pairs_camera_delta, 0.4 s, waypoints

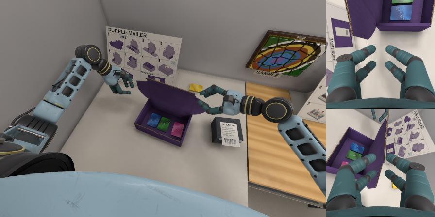R 156 -36 542, -73 -17 66, 23 -97 0, 17, tips 19 -16 131, 19 18 131, -19 16 131, -19 -17 131. L -173 -96 684, 42 44 79, -34 89 -31, 18, tips 18 17 131, 19 -17 131, -19 -17 131, -19 18 131. Base. Head 13 59. Camera 1515, 0 -52 -86

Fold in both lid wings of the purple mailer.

R: position x=+66 y=+40 z=+51 rotation rx=-23.6 ry=+30.5 rz=+7.3 grip=+1 thumb thumb_x=+0 thumb_y=+0 thumb_z=+0 index index_x=+0 index_y=+0 index_z=+0 middle middle_x=+0 middle_y=+1 middle_z=+1 ring ring_x=+0 ring_y=-1 ring_z=+0 | L: position x=+16 y=-37 z=+4 rotation rx=+3.9 ry=-1.9 rz=-0.4 grip=+1 thumb thumb_x=+0 thumb_y=+0 thumb_z=+0 index index_x=+0 index_y=+0 index_z=+0 middle middle_x=+0 middle_y=+0 middle_z=+0 ring ring_x=+0 ring_y=+0 ring_z=+1 | base forward=+0 left=+0 turn_left=+0.0
